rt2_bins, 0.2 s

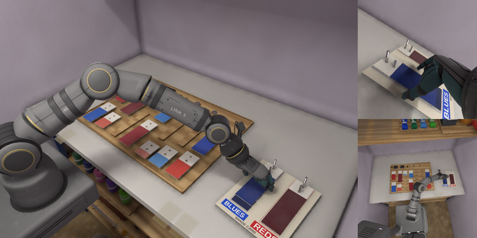R 484 -451 30, 29 -4 -96, -9 -100 1, 48, tips 12 -4 104, 12 78 106, 5 37 61. Base. Camera -22 -612 651, 58 53 -62, 65 -76 -4

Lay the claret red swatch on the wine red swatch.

0 130 147 148 128 126 129 114 128 131 128 128 128 128 128 128 128 128 128 128
